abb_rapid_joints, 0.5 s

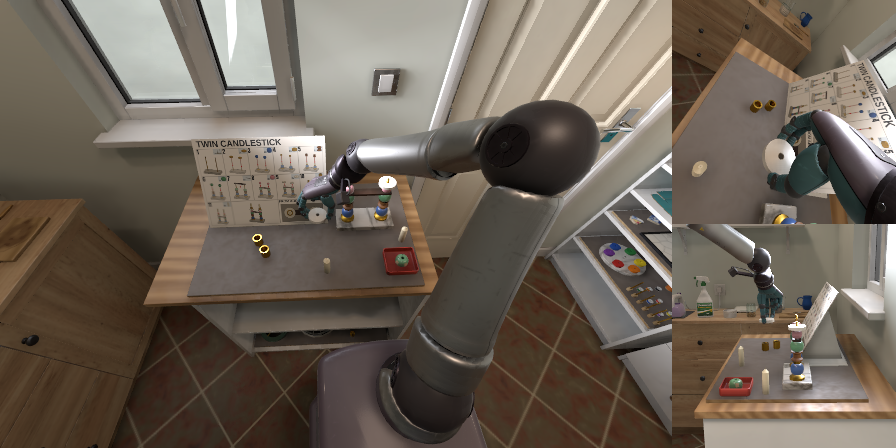R joints 24 32 41 101 21 39 -81, 507 166 183, 0 0 -100, 27 96 0, 46, tips 15 16 124, 24 77 125, 6 77 125, -10 43 56, -22 42 51. Torso joints 704. Base. Head -4 52. Camera 17 148 754, 62 -4 -78, -7 -100 0
MoveAbsJ [24.1,32.1,40.5,101.0,21.3,39.1,-80.6], vmax, fine, tool0;
g_MoveTo 46.0;
Set_thumb [14.8,16.0,124.3];
Set_index [24.2,76.8,125.4];
Set_middle [6.4,77.2,125.2];
Set_ring [-10.0,42.9,56.0];
Set_little [-21.7,41.6,50.8];
Set_torso [704.4];
Set_base [0.0,0.0,0.0];
Set_head [-4.1,51.6];

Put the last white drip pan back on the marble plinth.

MoveAbsJ [25.4,31.7,31.5,85.9,19.9,46.0,-67.2], vmax, fine, tool0;
g_MoveTo 31.5;
Set_thumb [17.4,44.6,118.0];
Set_index [22.7,61.4,123.0];
Set_middle [6.1,63.5,121.7];
Set_ring [-10.2,43.3,55.8];
Set_little [-21.0,40.8,51.5];
Set_torso [703.6];
Set_base [-0.2,0.1,0.0];
